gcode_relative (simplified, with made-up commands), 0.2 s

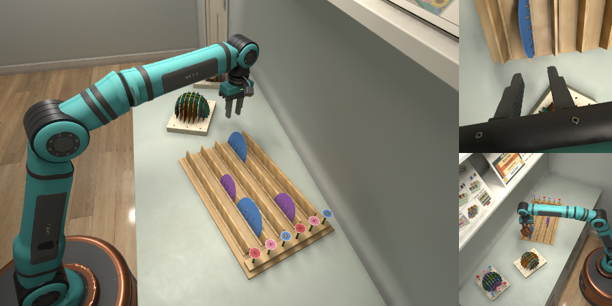R 727 403 166, -9 -5 -99, -85 -52 11, 33. Base. Camera 636 -415 792, 7 70 -71, 100 -8 2

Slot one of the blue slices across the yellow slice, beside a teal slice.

G91 G1 X10.9 Y-18.8 Z-17.5 A-0.5 B0.7 C-3.3 S32.7
